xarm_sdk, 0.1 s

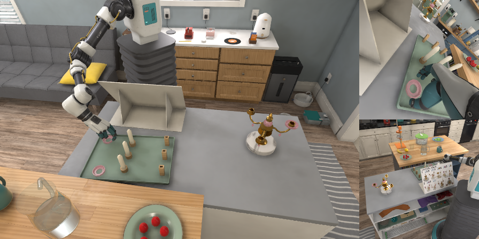R 404 -526 40, 0 0 -100, 81 58 0, 62, tips 15 9 125, 24 85 126, 6 86 125, -10 40 66, -21 39 60. Base. Camera 1206 -649 798, -60 43 -68, 61 79 -3
arm.set_servo_cartesian([404.1, -526.4, 40.4, 179.9, 0.1, 125.7])
arm.set_gripper_position(548)
arm.move_thumb(15.1, 8.5, 124.6)
arm.move_index(23.7, 85.3, 125.7)
arm.move_middle(6.4, 85.6, 125.1)
arm.move_ring(-9.8, 39.9, 66.4)
arm.move_little(-21.5, 39.1, 60.1)
base.move(0.0, 0.0, 0.0)

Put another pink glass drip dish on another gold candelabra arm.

arm.set_servo_cartesian([403.2, -526.5, 27.4, 180.0, 0.1, 125.7])
arm.move_thumb(15.2, 8.2, 124.6)
arm.move_index(23.7, 85.5, 125.7)
arm.move_middle(6.3, 85.8, 125.1)
arm.move_ring(-9.8, 39.9, 66.5)
arm.move_little(-21.3, 39.1, 60.2)
base.move(0.0, 0.1, 0.0)
